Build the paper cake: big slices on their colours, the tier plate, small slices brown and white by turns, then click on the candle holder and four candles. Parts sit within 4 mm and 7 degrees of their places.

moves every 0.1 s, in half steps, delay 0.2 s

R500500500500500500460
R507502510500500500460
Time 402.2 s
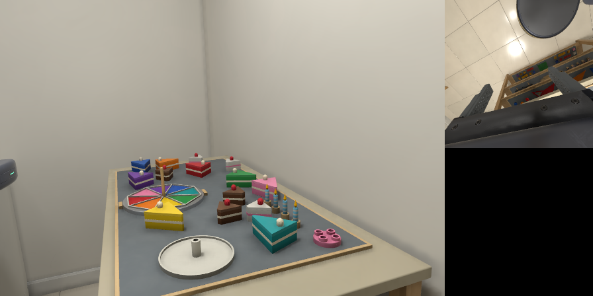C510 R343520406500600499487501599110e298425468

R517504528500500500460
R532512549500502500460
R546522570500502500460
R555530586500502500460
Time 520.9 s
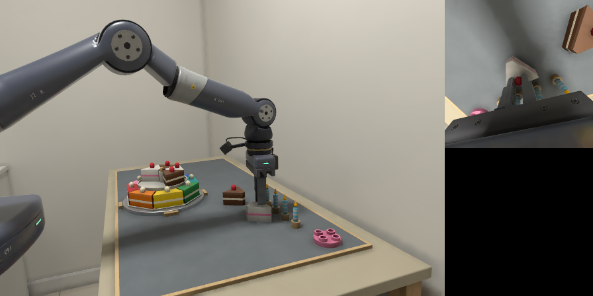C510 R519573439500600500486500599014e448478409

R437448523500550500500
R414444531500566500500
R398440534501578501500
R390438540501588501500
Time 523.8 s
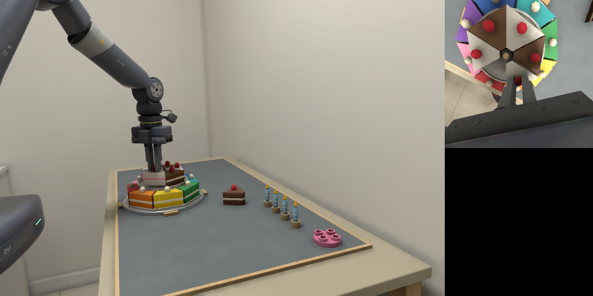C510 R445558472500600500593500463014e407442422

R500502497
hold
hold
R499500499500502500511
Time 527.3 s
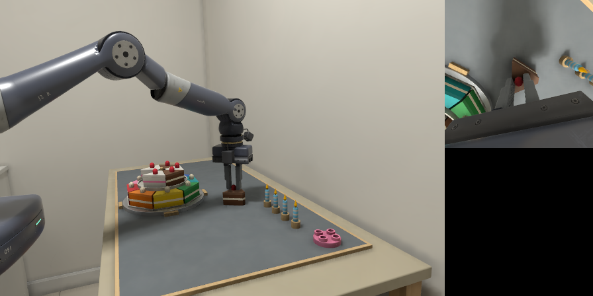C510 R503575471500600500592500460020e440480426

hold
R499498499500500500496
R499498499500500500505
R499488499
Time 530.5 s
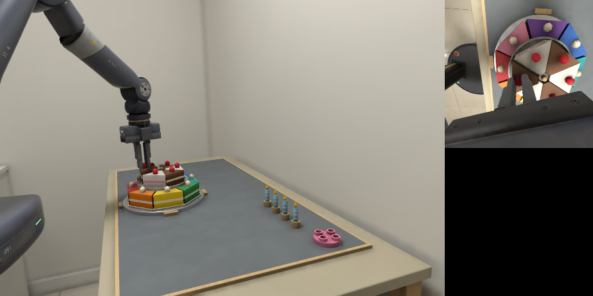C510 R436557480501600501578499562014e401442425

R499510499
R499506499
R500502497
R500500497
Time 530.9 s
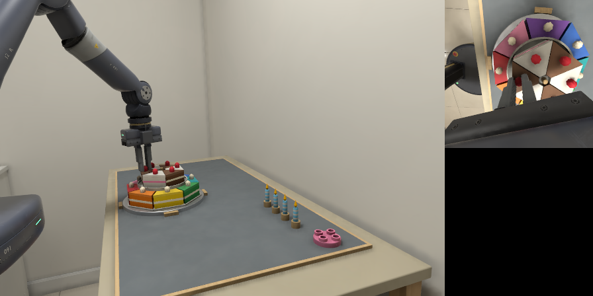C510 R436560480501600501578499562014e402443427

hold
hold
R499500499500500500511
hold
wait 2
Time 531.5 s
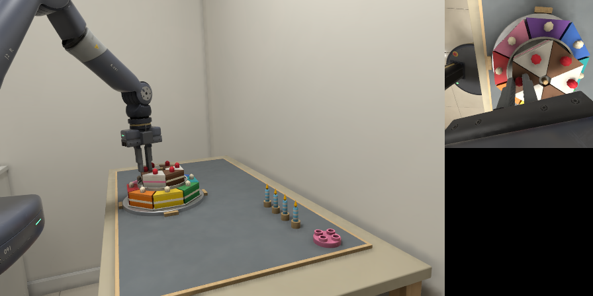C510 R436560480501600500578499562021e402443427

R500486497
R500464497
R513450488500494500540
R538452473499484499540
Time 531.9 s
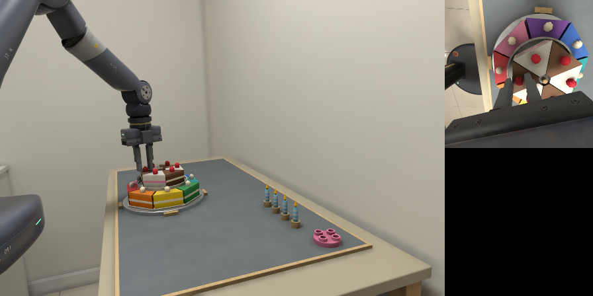C510 R436558480501600500578499562025e402443427

R567462454496472496540
R594478437495460494540
R610490428495454494500
R616500422493452493500
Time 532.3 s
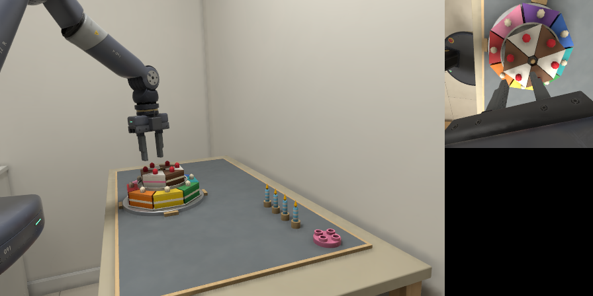C510 R446549473503600499567499574047e403439420

R619506422495450491500
R617510424496450490500
R617512424496450490500
R616512425498450489500
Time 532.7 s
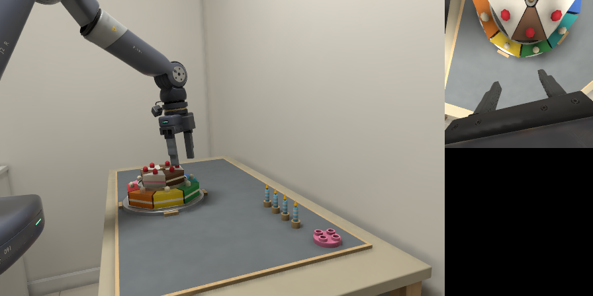C510 R472549456509600497537499593073e413441414

R616512425499450490500
R614514426499452490500
R614514426500452489500
R614516426502450490500
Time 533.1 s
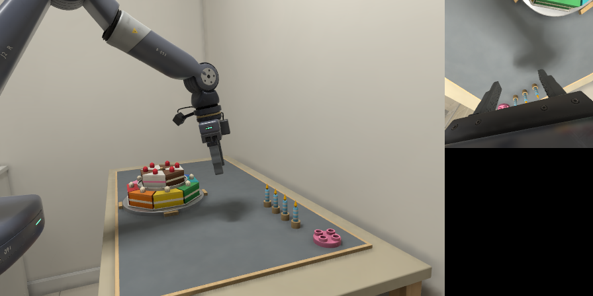C510 R497552440516599500500500600073e425445407

R614516429502450490500
R614520429503452489500
R610524430505452490500
R607530430505452490500
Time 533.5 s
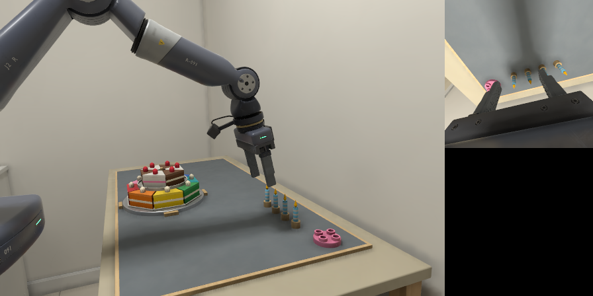C510 R523556424522597509464500593073e438455399

R598540439503456492500
R580552451504464493500
R555552465503474494500
R532542479502486496500
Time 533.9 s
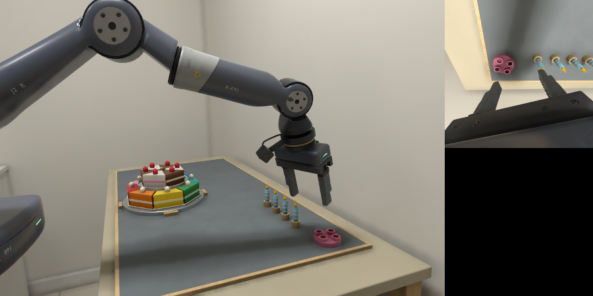C510 R547566408522595520432500574073e455480387

R514524492501494499500
R503508497
hold
R497498500
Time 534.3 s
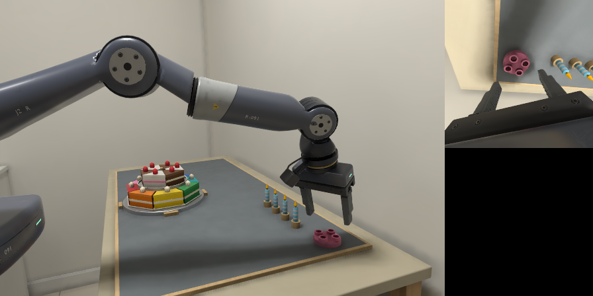C510 R552573405521595523427500569073e459490385

hold
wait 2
R499498501
hold
hold
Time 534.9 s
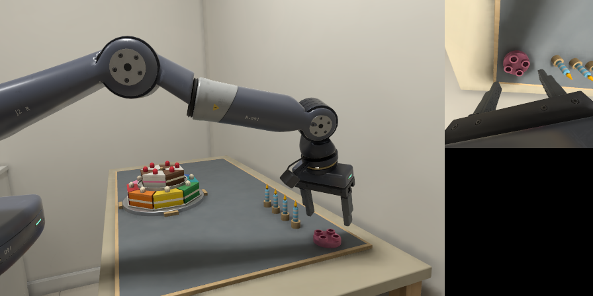C510 R552573405522595523427500569073e459491385

hold
R497518500
R497536500
R499540499
R499530499
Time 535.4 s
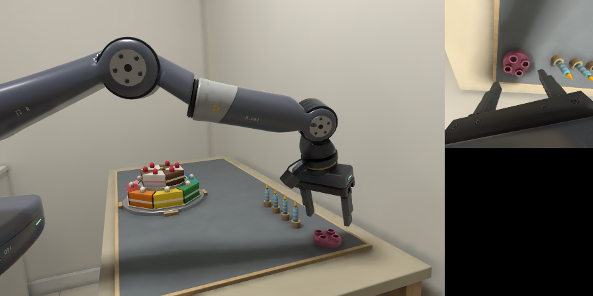C510 R552576406522595523428500569073e459493385

R499522499
R499516499
hold
hold
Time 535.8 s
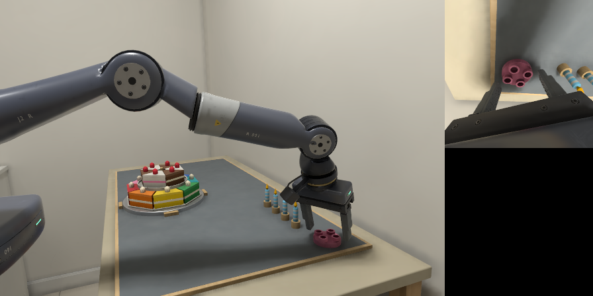C510 R552582406522595523427500569073e460497385

R497498500
hold
R497498500500500500495
hold
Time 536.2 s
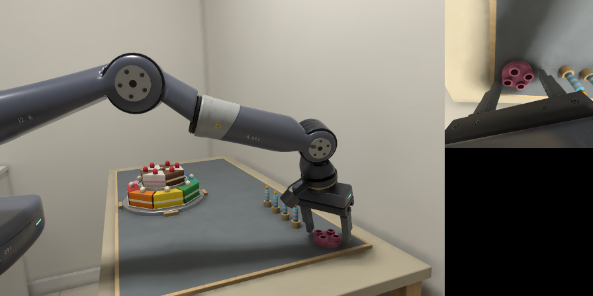C510 R552583406522595523428500569073e460497385

R499498499500500500495
hold
R499498499500500497495
hold
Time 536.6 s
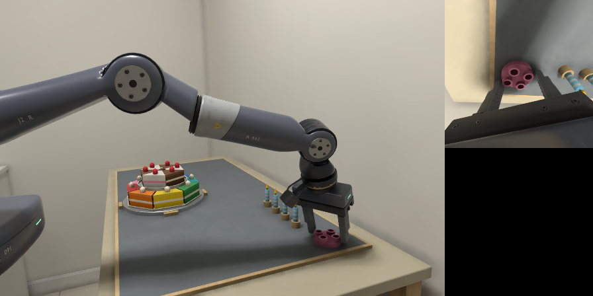C510 R552583406522595523428500569064e460497385

R497498500500500500495
hold
R499494499500500500495
R499476499
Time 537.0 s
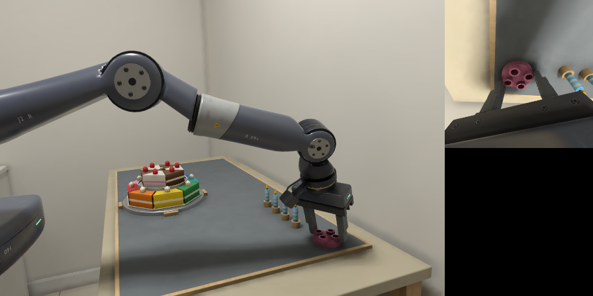C510 R552583406522595522428501569057e460496385

R496450501
R483426511500504500500
R465410524500512500500
R442412543500520500500
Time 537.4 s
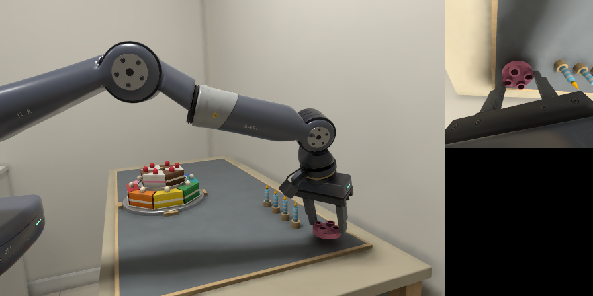C510 R551573407523595522428501570056e458488385

R421426559501528501500
R406444569500534503500
R397458574499536501500
R392470578500536500500
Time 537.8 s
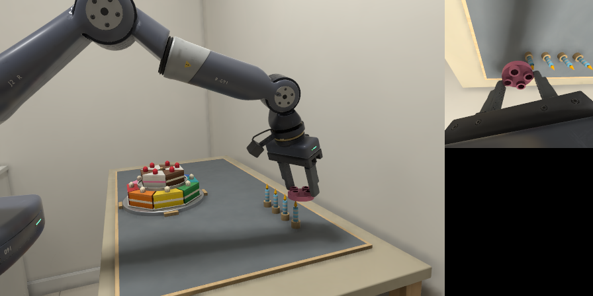C510 R538558417526595519441500581056e449468390

R391478577501538501500
R391480577501540501500
R391482580501540501500
R391484577501538501500
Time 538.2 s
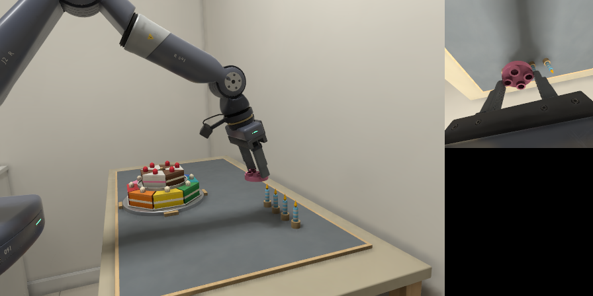C510 R515552434530595511466500594056e434451400

R391486577501538501500
R391486577500540500500
R391488577500540500500
R390488578501540501500
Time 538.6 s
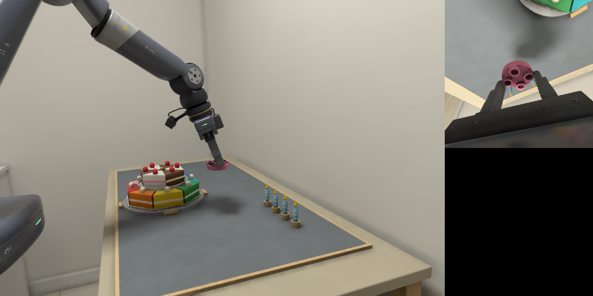C510 R491549452532595502494500600056e419443410

R390490578501540501500
R390496578501540501500
R394502574501538501500
R411512560501532501500
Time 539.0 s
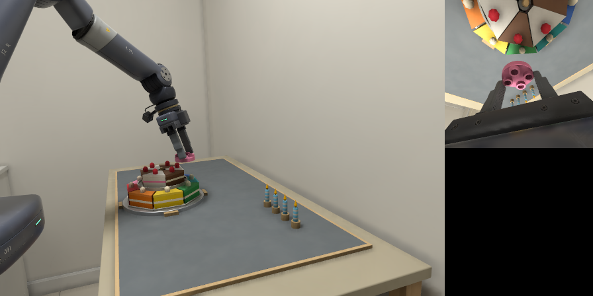C510 R467547470531595492524500597056e407441420

R433522546501524501500
R462530527501514501500
R484530509
R497518500
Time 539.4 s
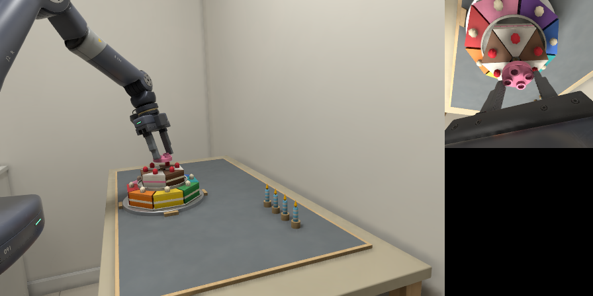C510 R450551483528595486544500590056e400444429

hold
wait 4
R500500497
hold
hold
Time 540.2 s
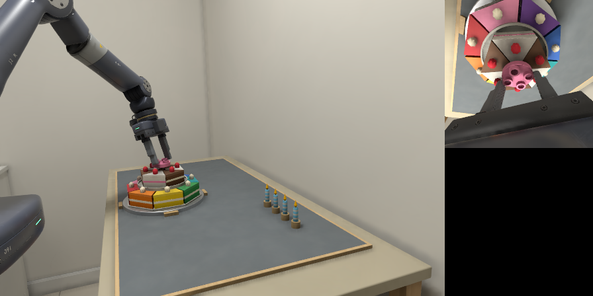C510 R449554483528595486545500589056e401447432

R500498497
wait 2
R499500499499502499500
R500502497
R500504497
R500506497
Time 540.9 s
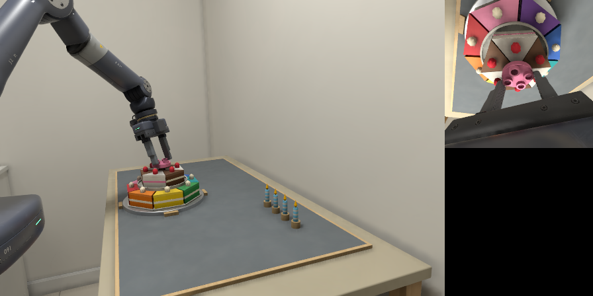C510 R449555483528595486546500589056e401447432

R499506499
R499506499
R499506499
R499506499
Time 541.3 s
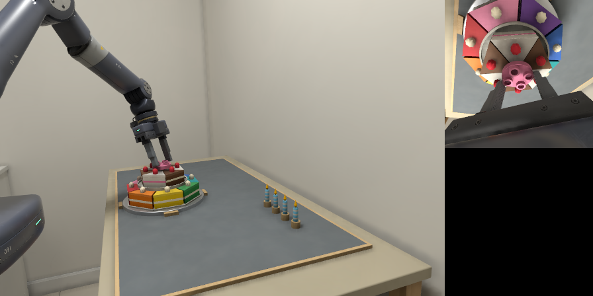C510 R449556483528595485546500589056e401448433

hold
hold
R499500499501500499510
R499500499501500499507
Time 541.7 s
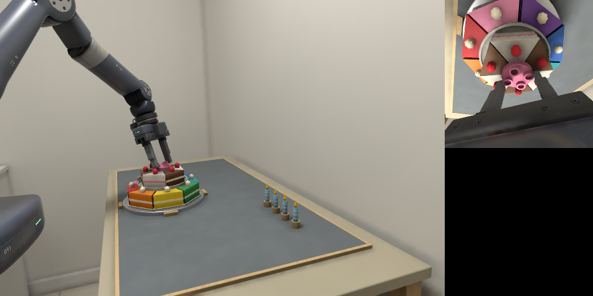C510 R449557483528595485546500589056e401448433

R500500497
hold
R500486497
R499464499
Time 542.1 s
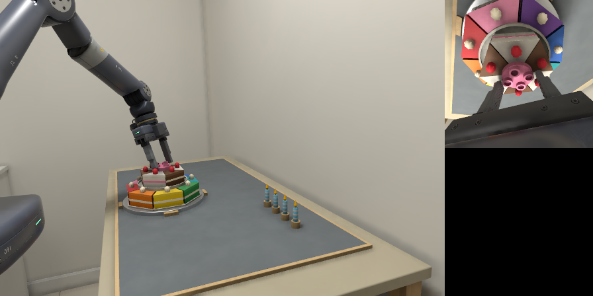C510 R449557483529595486546499589063e401448433

R499454499503512506495
R496462498508536514500
R494480497516560520494
R493498498523576522500
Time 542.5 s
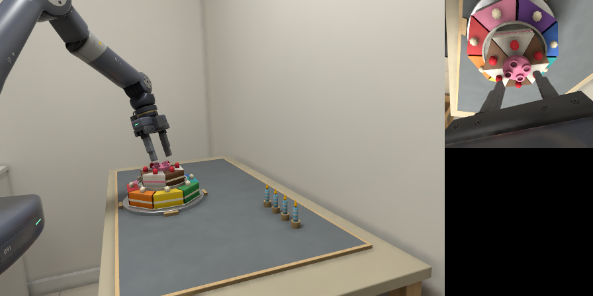C510 R449550483522596485557499582058e401445430

R496512501525578521500
R497522503523568516500
R497528503518548511500
R499530499508522503500
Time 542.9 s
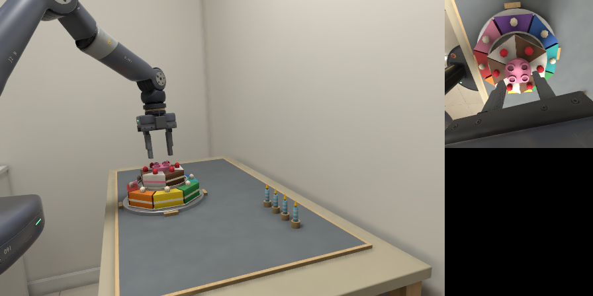C510 R448551483503600494589500545052e405446428

R499524499
R499510499
hold
hold
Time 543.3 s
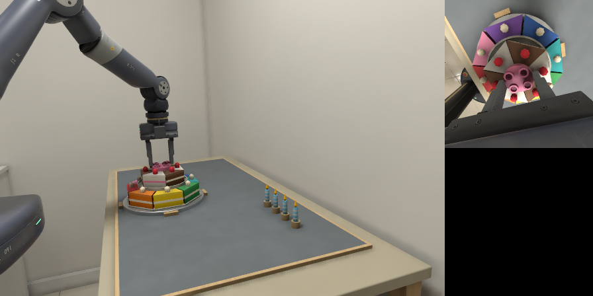C510 R448557484500600500595500530052e408447428

R497500497503500500495
hold
R500500497500500500495
hold
R500498497500500500495
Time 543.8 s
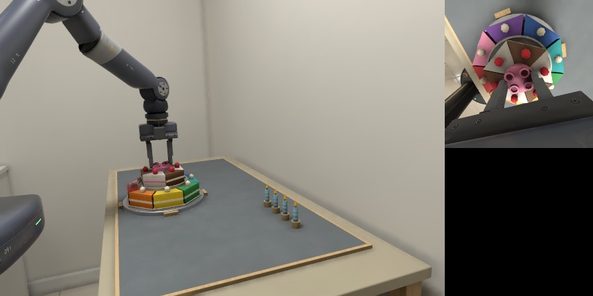C510 R448557484500600501595500531047e408447428

hold
R499498499500500500495
R499500499
R499506499500500500505
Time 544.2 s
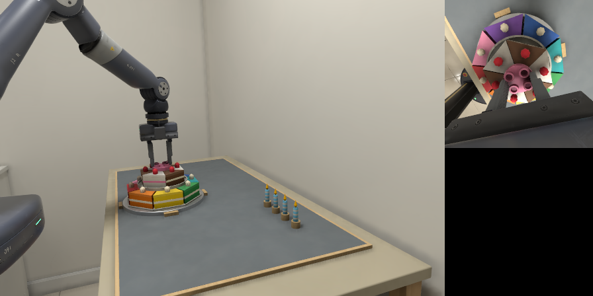C510 R448557484500600501595500531042e408447428

R499512499500498500500
R499518499
R499524499
R499530499
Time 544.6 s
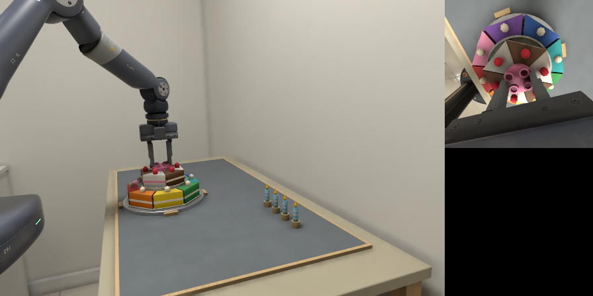C510 R448557484500600501595500531042e408448429

R499534499
hold
hold
R499522499
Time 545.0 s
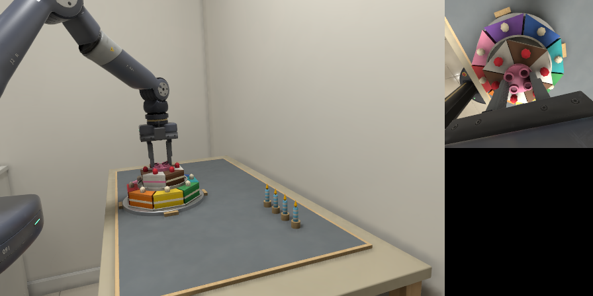C510 R448558484500600500595500531042e408448429

R499512499
R499504499
R499498499
R499496499
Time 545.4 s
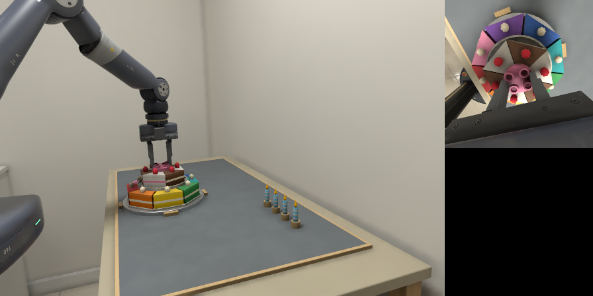C510 R448558484500600500595500531042e408448429

hold
hold
R499496499500500500510
R499496499500500500507
hold
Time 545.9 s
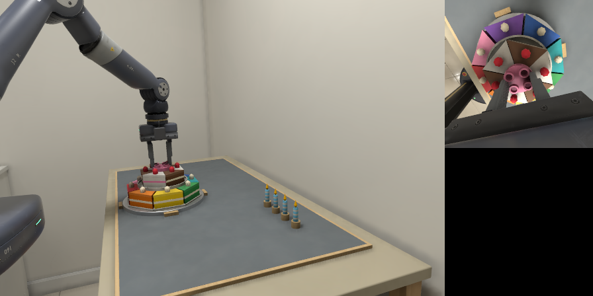C510 R448557484500600500595500531042e408447428

hold
R500490497
R500474497
R513468493500492500495
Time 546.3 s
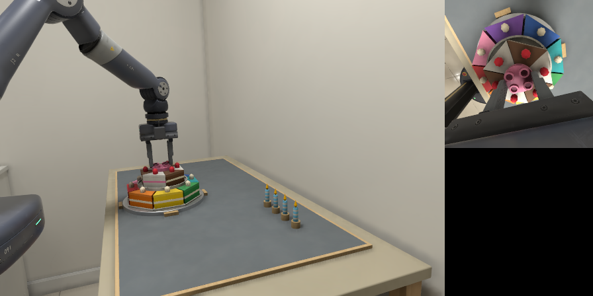C510 R448556484500600500595500531049e408447428

R536474486499478499500
R564486478499462499495
R590496471496446498500
R610502466494434497495
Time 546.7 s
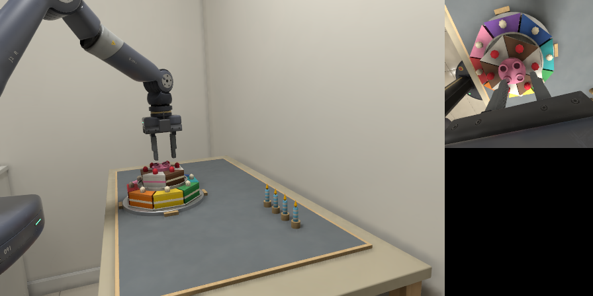C510 R455551481501600500589499546039e410447426

R625506461496426496500
R630510458497420494495
R630512458497420494500
R630514458497420494495
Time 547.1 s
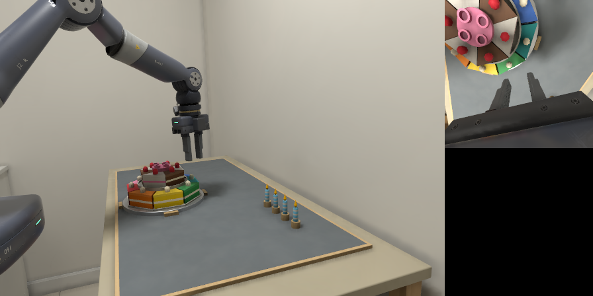C510 R482553473504600498552500585029e423455424

R629516459499420493500
R623522462502424493500
R612528467500432494500
R592538472500442494500
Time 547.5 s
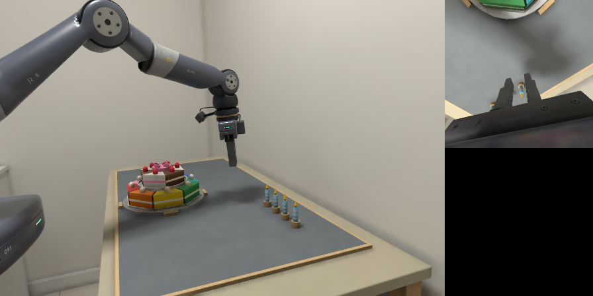C510 R507556465509600500502500600024e434465421

R570550479500454494500
R544560486502472496497
R519572494501488499497
R503566497
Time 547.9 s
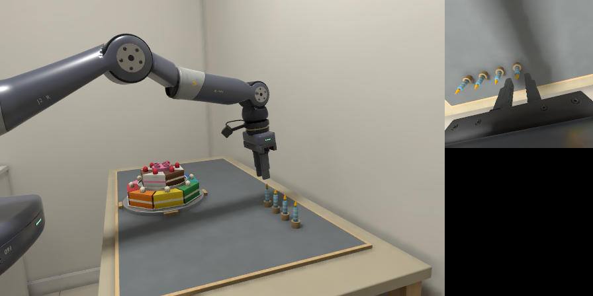C510 R526566460511599504464500593024e446483418

R499550499
R497528500
R499510499
hold
